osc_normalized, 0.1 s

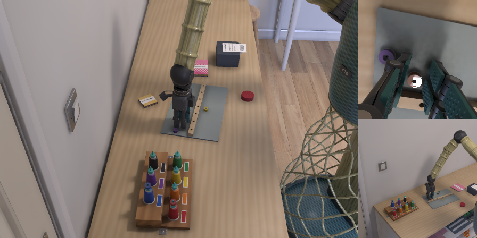R 695 -246 28, 0 -1 -100, -59 -81 1, 28. Base. Camera 1066 863 1080, -23 -71 -67, -95 31 0

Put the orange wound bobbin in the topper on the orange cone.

[-0.003, -0.002, 0.000, 0.000, 0.000, 0.000, 0.70, 0.000, 0.000, 0.000]
